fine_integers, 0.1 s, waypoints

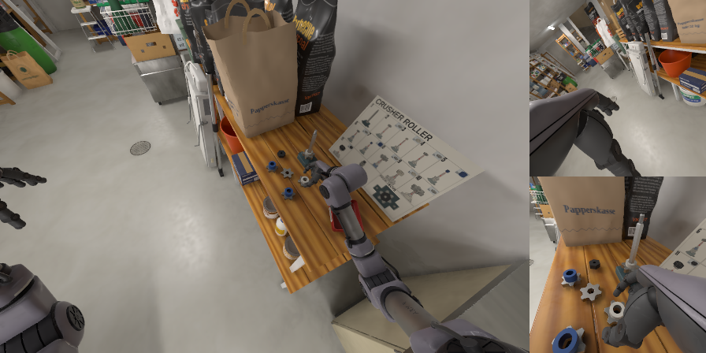R 538 -333 67, 20 42 -88, 83 -55 -8, 35, tips 15 12 124, 24 81 125, 5 43 74, -11 40 66, -27 38 59. L 592 424 310, 0 0 -100, -100 0 0, 96, tips 15 12 123, 26 -105 124, 5 -106 125, -16 -106 122, -40 -102 103. Base. Camera 226 -25 682, 52 -20 -83, -36 -93 0
53833,-33286,6656,-24770,-12976,-5553,3456,1485,1242,12418,2354,8057,12547,500,4339,7434,-1131,4007,6556,-2704,3756,5922,59240,42444,31036,22210,-22214,3,9600,1501,1196,12309,2592,-10541,12444,500,-10617,12530,-1612,-10633,12168,-3972,-10201,10319,0,0,0

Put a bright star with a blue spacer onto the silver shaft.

52825,-30777,6118,-25215,-12299,-5620,3401,1493,1220,12418,2327,8077,12548,500,4340,7444,-1148,4004,6565,-2729,3750,5930,59233,42461,31024,22214,-22216,1,9600,1500,1195,12310,2592,-10540,12445,500,-10616,12531,-1611,-10632,12168,-3972,-10201,10319,24,-8,-1
